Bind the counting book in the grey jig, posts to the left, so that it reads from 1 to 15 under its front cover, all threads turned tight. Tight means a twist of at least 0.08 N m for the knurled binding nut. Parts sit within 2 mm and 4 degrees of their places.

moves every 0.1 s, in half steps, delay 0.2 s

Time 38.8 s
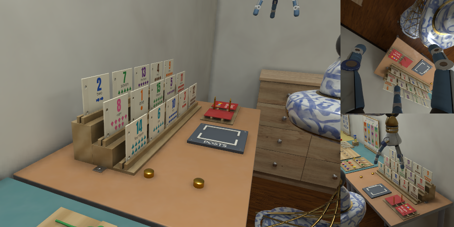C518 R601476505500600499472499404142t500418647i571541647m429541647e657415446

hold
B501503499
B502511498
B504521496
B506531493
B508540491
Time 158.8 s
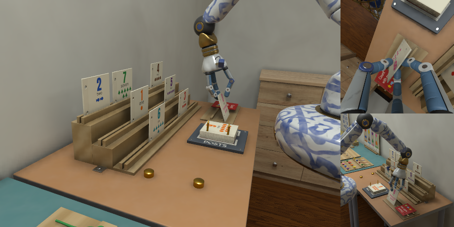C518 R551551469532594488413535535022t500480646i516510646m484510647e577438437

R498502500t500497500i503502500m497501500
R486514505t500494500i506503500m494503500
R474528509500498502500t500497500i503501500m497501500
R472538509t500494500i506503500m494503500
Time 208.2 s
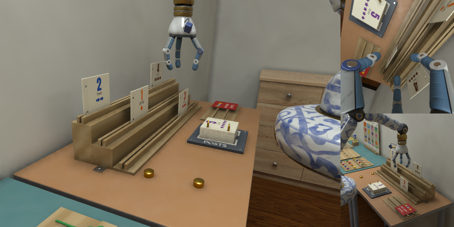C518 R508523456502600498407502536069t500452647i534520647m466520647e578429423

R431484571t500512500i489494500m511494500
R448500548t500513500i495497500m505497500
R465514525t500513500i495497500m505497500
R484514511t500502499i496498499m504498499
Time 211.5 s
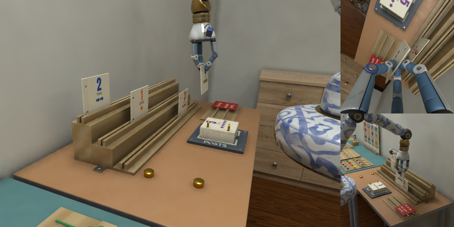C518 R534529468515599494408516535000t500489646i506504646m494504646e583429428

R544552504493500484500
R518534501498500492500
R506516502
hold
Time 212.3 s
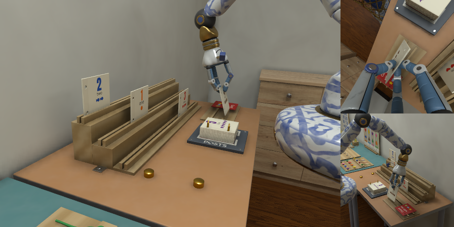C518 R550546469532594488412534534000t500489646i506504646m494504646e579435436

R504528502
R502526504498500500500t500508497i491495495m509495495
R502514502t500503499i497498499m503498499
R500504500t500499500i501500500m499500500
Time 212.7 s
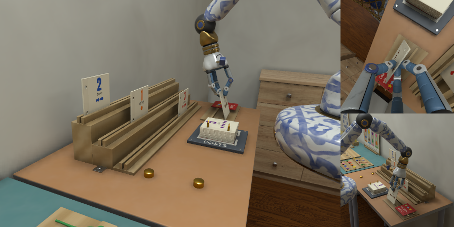C518 R551550469532594487412535533000t500489646i506504646m494504646e578437437

Rt500499499i501500499m499500499
Rt500498499i502501499m498501499
Rt500498500
Rt500495500i506503500m494503500
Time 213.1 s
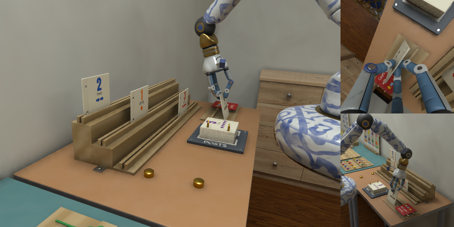C518 R551552469532594486412535533004t500487647i507505646m493505646e577438438

Rt500493500i509505501m492504501
Rt500495500m492504501
hold
R498502502t500498500i503501500m496502500
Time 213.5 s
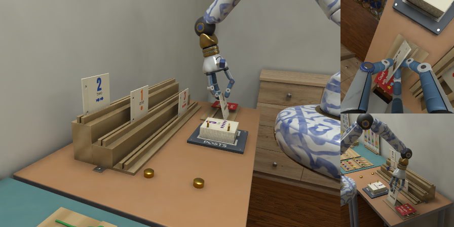C518 R551552469532594486412535533020t500480646i515509646m485509646e578438438

R484512505502500500500t500494500i506503500m494504500
R472526509t500498500i503501500m497502500
R470536509502500500500t500494500i506504500m494503500
R476542507t500497500i503502500m497501500
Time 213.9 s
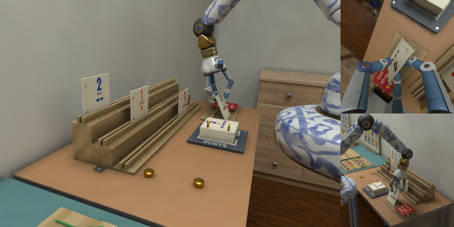C518 R549553470532594487412535533029t500477646i519511646m480511646e576439439

R482544505t500492500i507504500m493504500
R486542505500500502500t500498500i503501500m498501500
R484520507t500494500i506503500m494504500
R484498507502500504500t500497500i503501500m497502500
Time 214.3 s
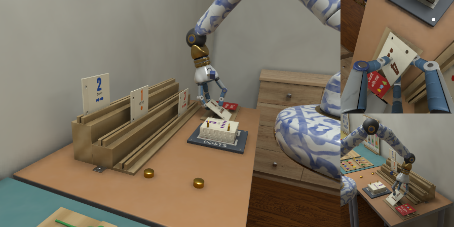C518 R544563472533594488413535534042t500471647i525515646m475514646e571447442

R504490498507500518500t500492500i507504500m493504500
R528492489513500533500t500489500i510506500m490506500
R543496484516500543500t500485500i513508500m487508500
R543500484516500541500t500483500i515509500m485509500
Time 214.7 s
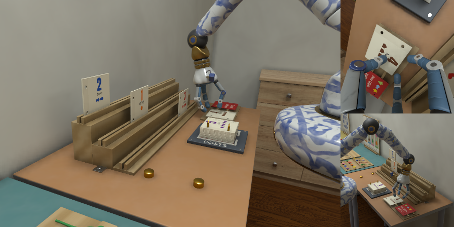C518 R543564472524597491410525535055t500464647i531517647m469518647e571446443

R528500491509500526500t500483500i516509500m484509500
R510500496502500510500t500483500i516509500m484509500
R502500500500500502500t500483500i516509500m484509500
Rt500486500i512507500m488507500
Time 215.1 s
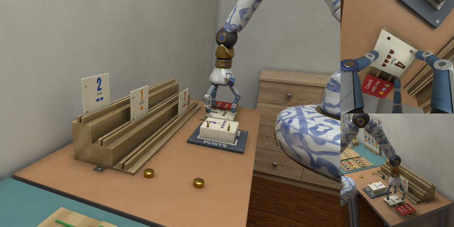C518 R550563470500600500407500536102t500440647i551529647m449530647e586434438

hold
hold
hold
hold
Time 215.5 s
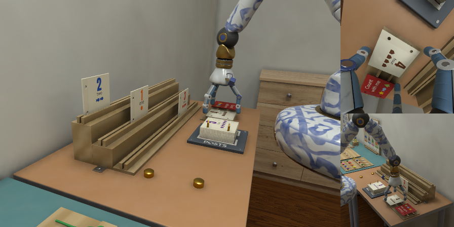C518 R550563470500600500407500536129t500427647i563536647m438536647e586434438

R504520498t500501500
R506538496t500505500i499499500m501499500
R504528498500502500500t500510500i494497500m506496500
R502510498t500511500i491495500m509494500
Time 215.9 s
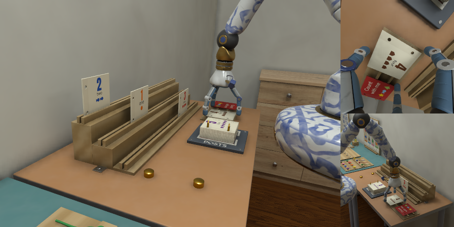C518 R551566469500600500407500536129t500427647i563536647m437536647e585435439

Rt500508500i491495500m509495500
R500500500t500506500i491495500m509495500
Rt500496500i497499500m503499500
Rt500500501i493496501m507496501
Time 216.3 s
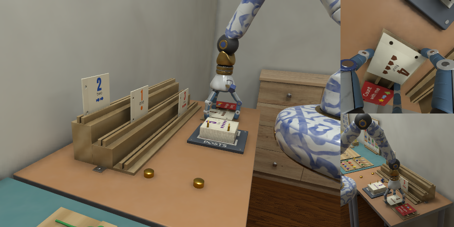C518 R551569469500600500407500537112t500437647i556532647m444532647e584437441

Ri492496501m508496501
hold
R498494496
R493462476m508497501
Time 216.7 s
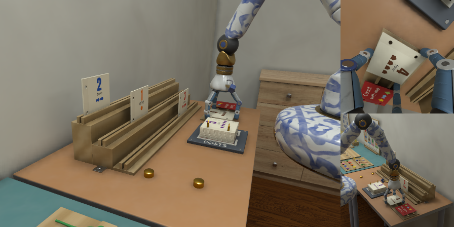C518 R551569469500600500407500537112t500435647i556531647m444531647e584437441

R486432449
R481434415500498498500
R477454389
R477472375498500498500m508498501
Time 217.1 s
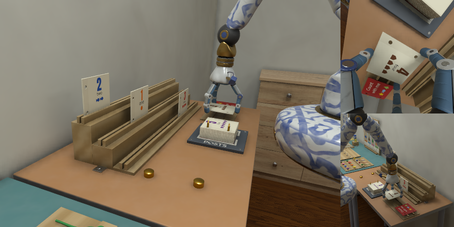C518 R548558459500600501407500536112t500435647i556531647m444530647e586429430

R479484375498500498500
R482492393
R487494418498500498500
R492496452
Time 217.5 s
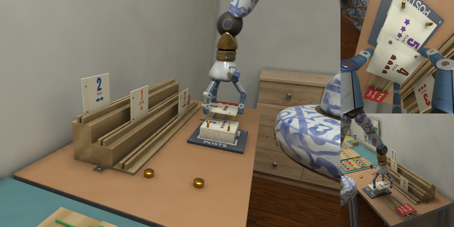C518 R544554436501600501407501536112t500435647i556531647m444530647e586424418

R495498478
Ri491498501
hold
R500500500
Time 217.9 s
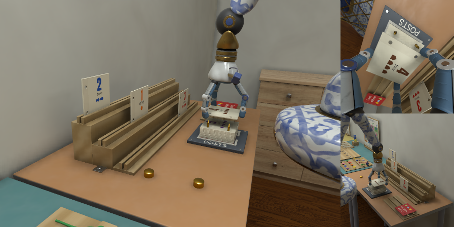C518 R542553427502600500407502537112t500435647i556531647m444531647e585423413

hold
Ri492498501
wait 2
R496506490
R493512480
R495514480
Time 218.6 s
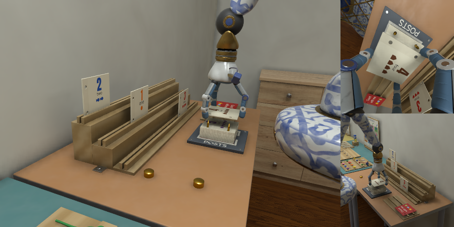C518 R542553426502600500407502537112t500435647i556531647m444531647e585423413

R498516488
R498518494
R498518498
R500510500
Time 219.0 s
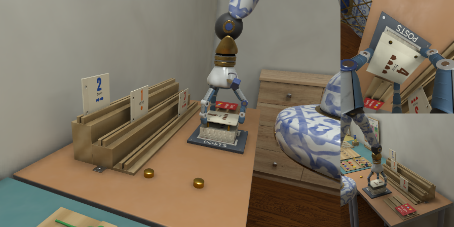C518 R541557423502600500407502536112t500435648i556531647m444531647e582424413

hold
R500502500
hold
hold
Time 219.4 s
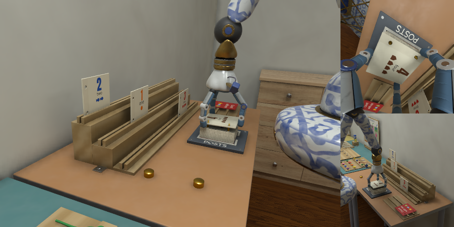C518 R541559423502600500407502537112t500435648i556531647m444531647e580425413

hold
R500506500
R500512500i494499501m506498501
R500512500t500501500i498499500m502499500
Rt500499500i501500500m499500500
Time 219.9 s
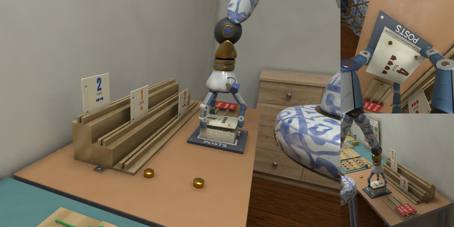C518 R541560423502600500407502536112t500435648i556531647m444531647e578426414

Rt500498500i501501500m499501500
Rt500498500i502501500m498501500
Rt500497500i502502500m498502500
Rt500497500i503502500m497502500
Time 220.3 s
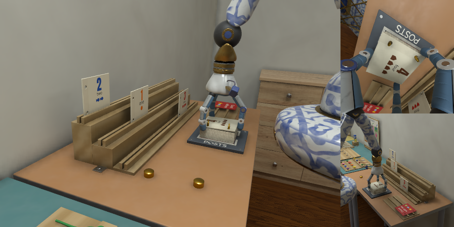C518 R541561423502600500407502536115t500434647i557531647m443531647e578426414

Rt500497500i502502500m498502500
R500496502i501502500m499502500
R494470510t500499500
R487442523t500504499i498500500m502500500
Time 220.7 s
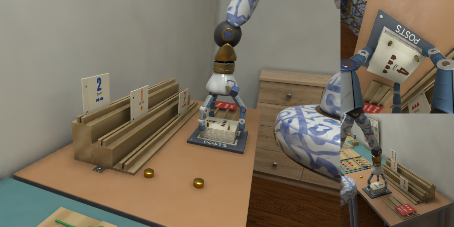C518 R541561423502600500407502536122t500430648i560533647m440533647e578426414

R470436549t500510499i493497499m507497499
R453446574t500512499i491495499m509495499
R444454588t500509500i490494500m510495500
R444460592t500505500i489494500m511494500e488518543
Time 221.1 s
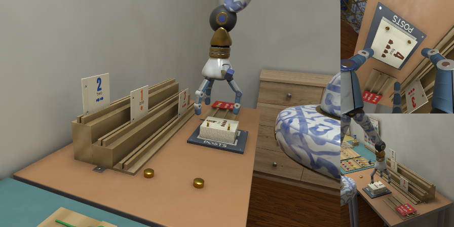C518 R534549433502600500407502536107t500439647i554531646m446531646e584424415

R444468596502500502500t500504500i489493500m511494500
R444478596t500505500i489494500m510494500
R449490584t500507500i490494500m510494500
R457500570502500504500t500508500i490494500m510494500
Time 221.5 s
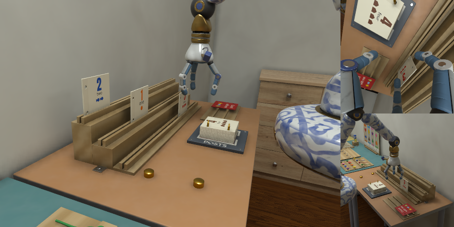C518 R524542451501600500407501536086t500445647i543525646m457525646e581427422

R468510545t500508500i490494500m510494500
R479514523t500511500i490494500m510494500
R488510506t500512500i490494500m510494500
R496504500500500500500t500512500i490494500m510494500
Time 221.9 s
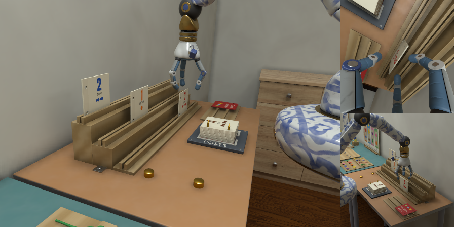C518 R515543464500600500407500536062t500455647i531518647m469518647e575434430

Rt500512500i496498500m506497500
R500500500t500512500i496498500m504497500
Rt500501499i498499499m502499499
Rt500503498i492495497m508495497
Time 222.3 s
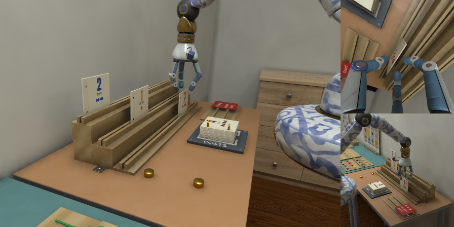C518 R514544464500600500407500536035t500473647i521512647m479512647e574436431

Rt500501500i499500500m501500500
Rt500503501i500500501m500500501
R502506500t500506501i499499501m502499501
R504526498t500504501i497498501
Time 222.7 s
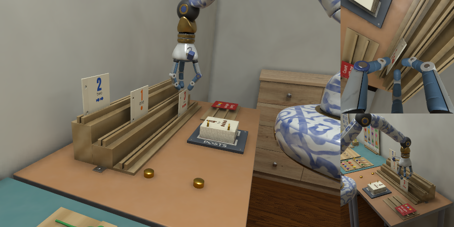C518 R514544464500600500407500536027t500475646i517510646m483510646e574436431

R506536496t500505500i496498500m504498500
R502524496t500506500i496498500m504498500
R502508498t500506500i496497500m504498501
R500502500t500506500i496498500m504498500
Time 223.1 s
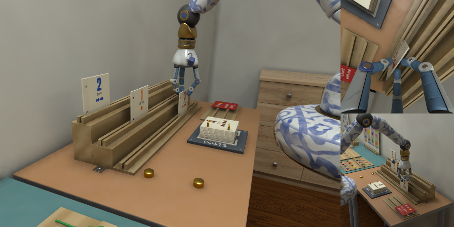C518 R515549464500600500407500536018t500482647i515509647m486508646e572437432

Rt500506500i496497500m504497500
Rt500506500i495497500m505497500
R500500500t500506500i495497500m505497500
Rt500500499i499500499m505497499
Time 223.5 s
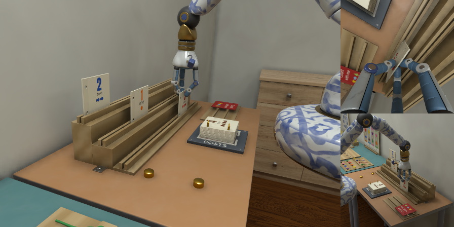C518 R515550464500600500407500536008t500488647i511506647m490506647e572437432

Rt500503498i497498498m503497498
R502490500t500508496i493495495m506495495
R508464500t500512495i489492494m510493493
R526442501498500496500t500512494i489492493m511492492
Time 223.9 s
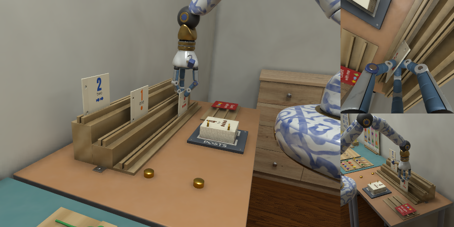C518 R515550464500600500407500536003t500489647i508505646m493505647e572438432

R558430504495500486500
R588444510493500478500i489493493
R607480518489500472500m511492493
R609516524487500469500
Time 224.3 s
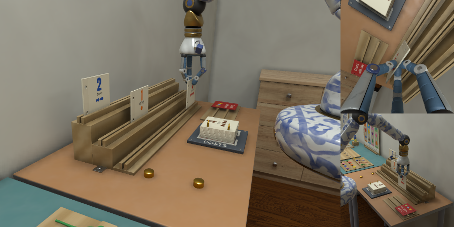C518 R527536465508600497407509536001t500491647i506505646m494505646e580431429

R599540526489500466500
R579546521491500472500
R547538512493500484500
R520526503498500492500
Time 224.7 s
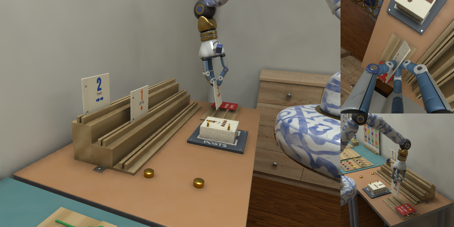C518 R547541468527596490411529535001t500491647i506505646m494505646e581432432

R508512500
R502504500
hold
hold
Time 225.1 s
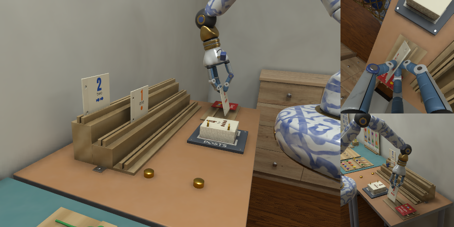C518 R551546469532594488412534534001t500491647i506505646m494505646e579435435

R500510500
R500520500500498500500
R500526498
R500524498498500500500t500508496i492494495m509494494
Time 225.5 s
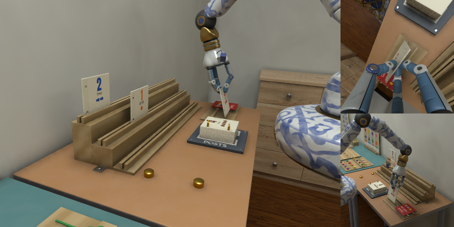C518 R551548469532594488412534534001t500491647i506505646m494505646e579436436

R500514498t500503499i497498499m503498499
R500504500t500499500i501500500m499500500
Rt500499500i501501500m499500500
Rt500498499i502501499m498501499
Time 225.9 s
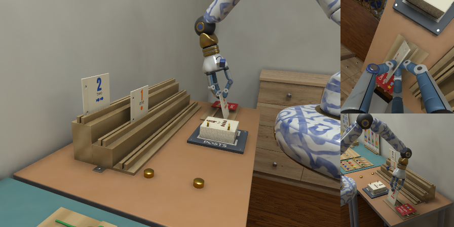C518 R551551469532594487412535533002t500490647i506506646m493505647e577438438

Rt500498499
Rt500495500i505502500m494503500
Rt500492500i508504501m491504501
Ri508503501
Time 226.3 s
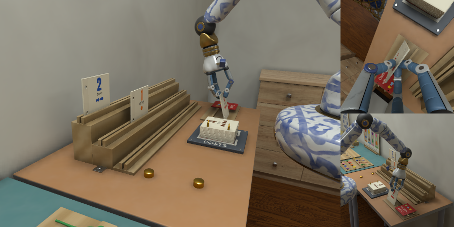C518 R551551469532594487412535533007t500487646i508507645m492507646e577438438

hold
Rt500499500
hold
R498502500t500498500i503501500m497501500
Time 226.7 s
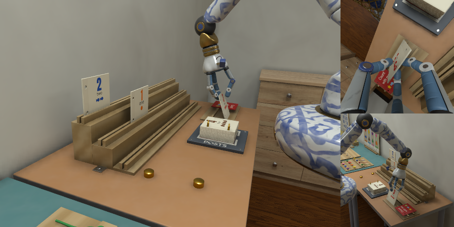C518 R551551469532594487412535533023t500480647i516510646m483510647e578438438

R486514505t500494500i506503500m494503500
R472528511502500500500t500498500i502501500m498501500
R470538511t500494500i505503500m495503500
R476540509t500498500i502501500m498501500
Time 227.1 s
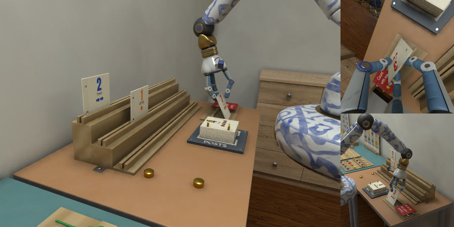C518 R548554470532594487412535533032t500476647i520512646m479512647e575441439

R482544507500500502500t500493500i507504500m493504500
R486542505t500498500i502501500m498501500
R482522507t500494500i506503500m494503500
R484500507502500504500t500498500i502501500m498501500
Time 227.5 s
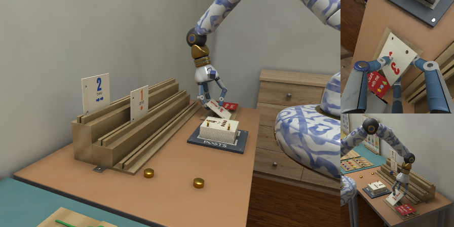C518 R544563472532594488412535533041t500471647i525514646m475515647e571446442

R504490498507500518500t500493500i506504500m494503500
R530490489513500533500t500489500i510506500m490505500
R543496484516500543500t500485500i514508500m486508500
R543502484516500541500t500483500i515509500m485509500
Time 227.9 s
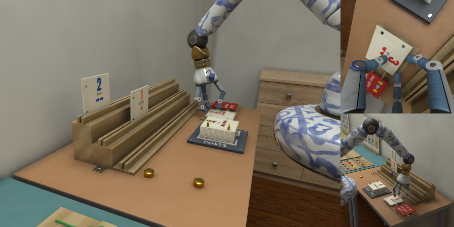C518 R545563472520598493409521535057t500463647i531518647m469518647e575442441

R528500491509500526500t500483500i516509500m484509500
R510498496502500510500t500483500i516509500m484509500
R502500500t500482500i516509500m484509499
Rt500485500i513507500m487508499
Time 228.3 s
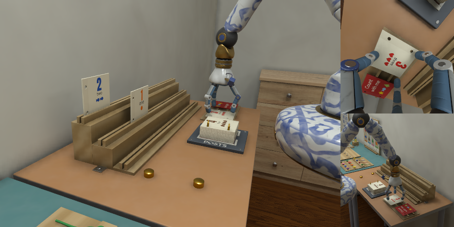C518 R550563469500600500407500536095t500444647i548528647m452527648e585434438

Rm492505499
hold
hold
Rt500500499
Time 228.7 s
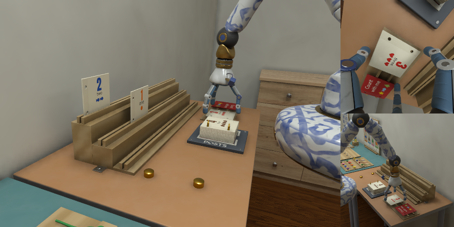C518 R550563469500600500407500536129t500427647i563536647m437536647e586434438

R500506500
R502524498500498500500
R504534498t500505500i498499499m504498500
R502524498t500510500i493496499m508495500
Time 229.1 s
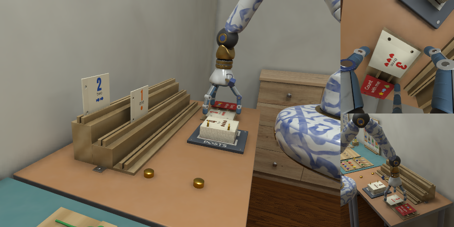C518 R550566469500600500406500535130t500427646i563536647m437536647e585435439

Rt500512500i490495499m510494500
R500502500t500509500i490494500m510494500
Rt500499501i498499501m502499501
Ri494497501m506497501
